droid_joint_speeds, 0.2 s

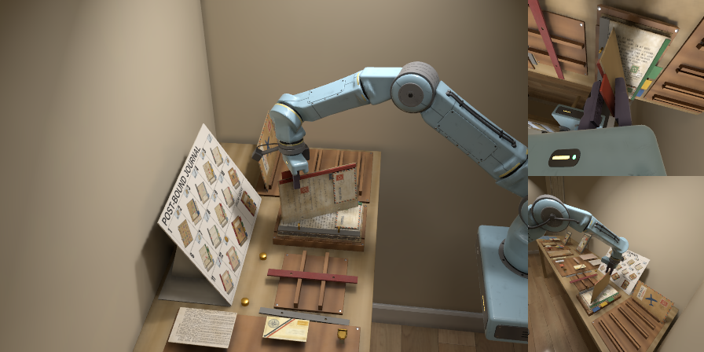R joints 19 50 11 68 -23 80 122, 670 -116 163, -6 16 -98, 40 -90 -18, 18. Torso joints 585. Base. Camera 455 1249 1240, 17 -78 -61, -98 -17 -5

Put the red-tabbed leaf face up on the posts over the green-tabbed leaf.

[0.43, -0.21, 0.34, 0.52, 0.24, -0.37, -0.05, 0.75, -0.003, 0.000, 0.000, 0.00]
